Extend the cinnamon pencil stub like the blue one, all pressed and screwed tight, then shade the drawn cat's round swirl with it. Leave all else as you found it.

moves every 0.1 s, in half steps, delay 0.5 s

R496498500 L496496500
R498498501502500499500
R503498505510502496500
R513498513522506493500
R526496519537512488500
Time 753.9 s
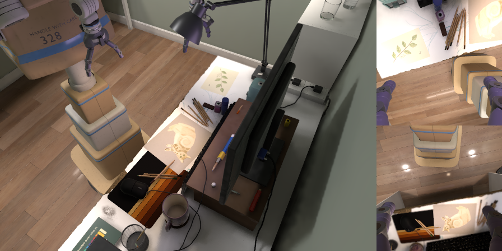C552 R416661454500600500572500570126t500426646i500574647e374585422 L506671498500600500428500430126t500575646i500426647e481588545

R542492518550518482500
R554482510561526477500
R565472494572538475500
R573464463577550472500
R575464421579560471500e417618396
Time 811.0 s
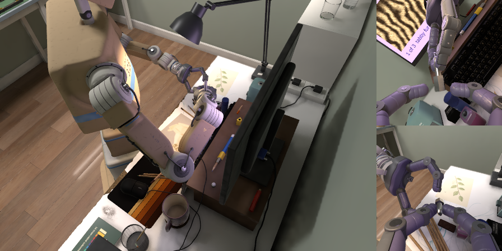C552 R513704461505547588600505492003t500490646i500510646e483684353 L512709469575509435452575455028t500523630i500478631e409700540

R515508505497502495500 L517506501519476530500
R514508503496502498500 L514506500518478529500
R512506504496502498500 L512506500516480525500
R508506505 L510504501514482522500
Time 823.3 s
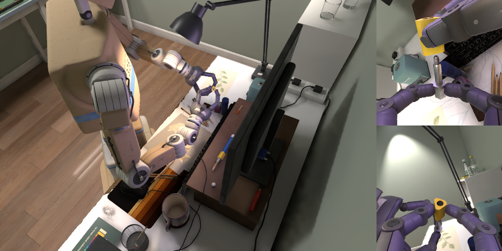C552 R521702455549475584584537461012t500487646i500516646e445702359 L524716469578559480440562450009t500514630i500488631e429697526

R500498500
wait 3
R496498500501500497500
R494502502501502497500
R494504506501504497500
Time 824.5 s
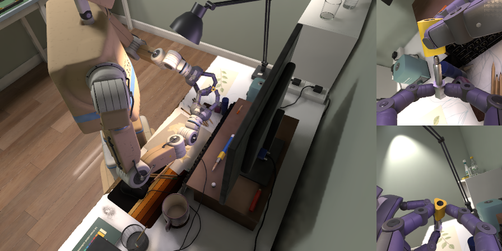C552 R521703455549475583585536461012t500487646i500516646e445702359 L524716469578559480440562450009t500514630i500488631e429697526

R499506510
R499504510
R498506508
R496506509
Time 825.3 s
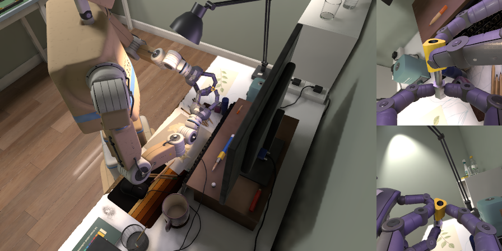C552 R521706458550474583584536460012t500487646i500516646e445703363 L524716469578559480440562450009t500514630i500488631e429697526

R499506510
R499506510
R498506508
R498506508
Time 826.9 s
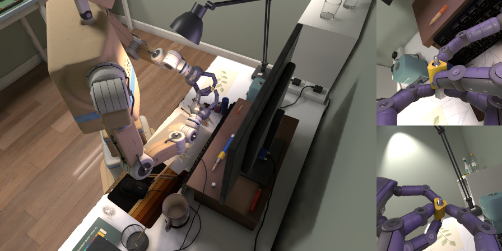C552 R521711463550474583584536460013t500487646i500516646e447704368 L524716469578559480440562450009t500514630i500488631e429697526

Rt500499500
hold
hold
R491502489
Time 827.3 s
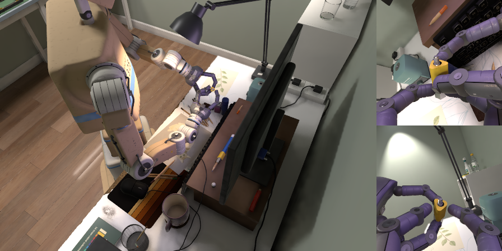C552 R521711463550474583584536460027t500479646i500522647e447704368 L524716469578559480440562450009t500514630i500488631e429697526

R482504476 Lt500478484i500534467
R474504462
R469498451497498502500
R466478443489494505500
R465458442482492509500
R468454449481492507500
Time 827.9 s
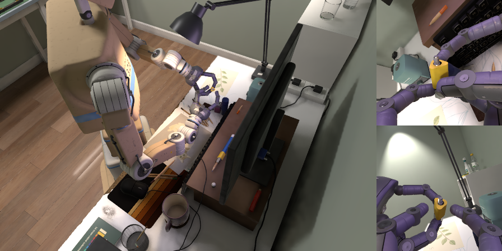C552 R520711461550474583584536460031t500476646i500524647e446704367 L524716469578559480440562450009t500514630i500488631e429697526

R475464464485494507500
R486480483492496503500
hold
hold
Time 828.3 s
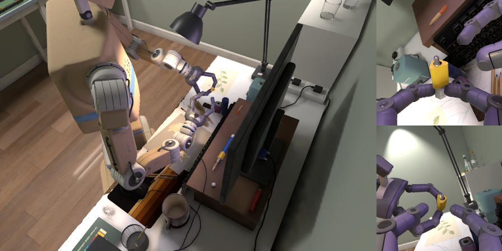C552 R514709451548480585585536460031t500476646i500524647e441701357 L524716469578559480440562450009t500514630i500488631e429697526

hold
R496496500
Rt500493502i500507502
Rt500476504i500523504
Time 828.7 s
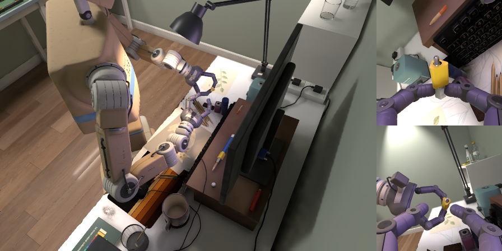C552 R510704444546491588584536460031t500476646i500524647e438695344 L524716469578559480440562450009t500514630i500488631e429697526

Rt500462502i500539502
Rt500460498i500541498
Rt500474496i500529496
Rt500487496i500514496
Rt500496498
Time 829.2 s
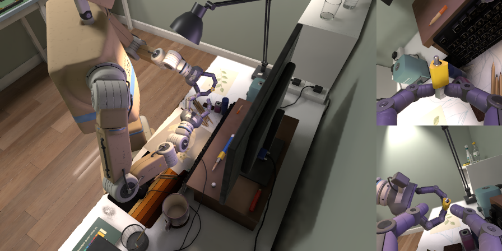C552 R510704444546490588585536460034t500474647i500525647e438695344 L524716469578559480440562450009t500514630i500488631e429697526

hold
Rt500501500i500499500
R505490490493498500500t500514500i500488500
R518476472479496497500t500513500
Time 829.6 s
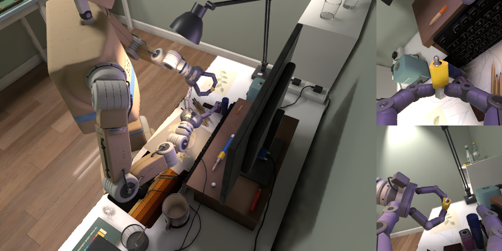C552 R510704444546490588585536460123t500429648i500569649e438695344 L524716469578559480440562450009t500514630i500488631e429697526

R534462450463492495500t500510499i500489499
R544450432451490494500t500506500i500490500
R548450419444488493500t500505500i500489500e594384402
R544456417442488492500t500505500i500488500e593364415
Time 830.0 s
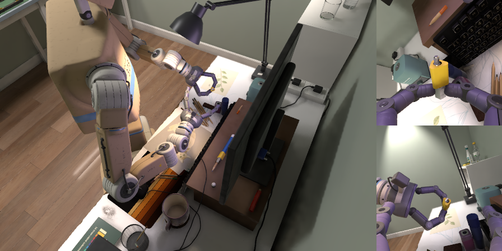C552 R510704444546490588585536460126t500426646i500573647e438695344 L524716469578559480440562450009t500514630i500488631e429697526

R539468416442486492500t500506500i500489499e578360436
R533482415442486494500t500507500i500488493e565362456
R526498407441484497500t500508500i500488488
R517514401441484500500t500508499i500488486
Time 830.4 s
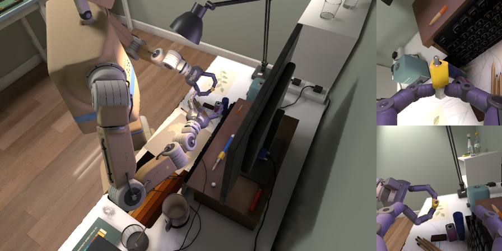C552 R516698435541510591587524458101t500441646i500558647e448685331 L524716469578559480440562450009t500514630i500488631e429697526

R504528395444486502500t500508495i500489490e521408492
R489538393448488505500t500508492i500490495e503448493
R473540401458494508500t500509489i500491498
R460534412470500512500t500511489i500495500
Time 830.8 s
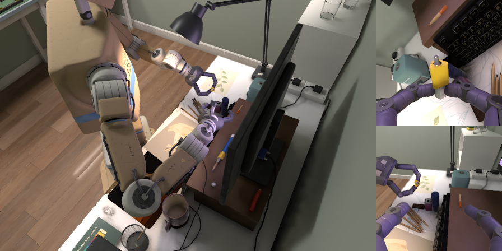C552 R525693417534544583592502461078t500448646i500543645e464657317 L524716469578559480440562450009t500514630i500488631e429696526

R448528415479506516500t500509492i500497500
R437524417486512519500t500507496e448544493
R429518415490516518500t500505499e433524488
R423512409494520520500t500505500e419510485
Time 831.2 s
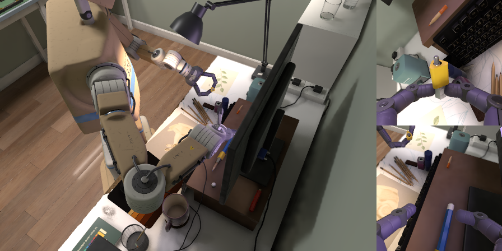C552 R527699395526573563596489473052t500459641i500528631e468638314 L524716469578559480440562450009t500514630i500488631e429697526

R424502404496522517500t500505500i500499500e415494486
R431494399496522512500t500503500e413476487
R444488405494518509500e427466490
R462486425495512503500e446466494
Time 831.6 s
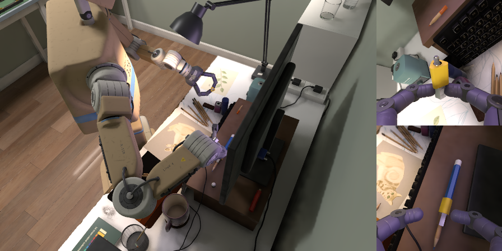C552 R518706377520585549595494471035t500471630i500522630e460650313 L524716469578559480440562450009t500514630i500488631e429697526

R480490454496506500500e467476497
R489496479i500501500
hold
hold
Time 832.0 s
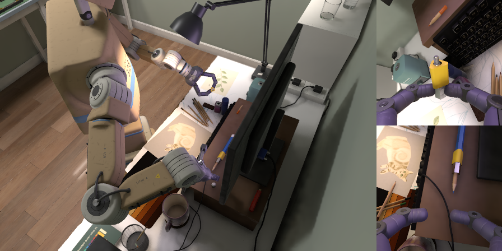C552 R504707357518588544590503457028t500477630i500522630e442650311 L524716469578559480440562450009t500514630i500488631e429697526

hold
hold
hold
hold
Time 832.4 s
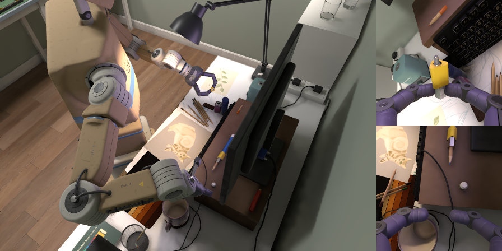C552 R499705346519589541588503452028t500478630i500522630e434646310 L524716469578559480440562450009t500514630i500488631e429697526

hold
R497498499505510492500
R498504497509520485500
R498510494513528475500
R501514490514536470500
R505512482516542469500
R511504469516540473500
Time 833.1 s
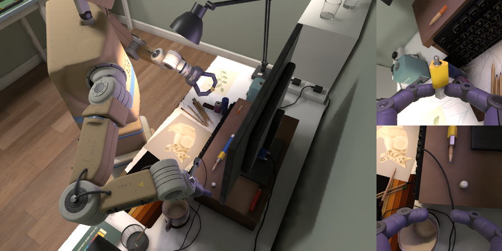C552 R499705346519589540587503452028t500478630i500522630e434646310 L524716469578559480440562450009t500514630i500488631e429697526

R524488444511532488500
R535470421504522502500
R543462411498508515500
R545464414496496519500
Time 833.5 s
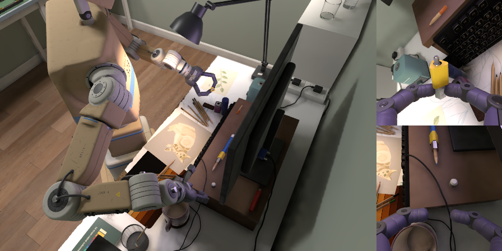C552 R500708344544580541574494433028t500478630i500522630e419655315 L523716469578559480440563450009t500514630i500488631e429697526

R547474429497488514500
R550490444500484504500
R554510458506484494500e588478486
R557526471509484485500e582496498
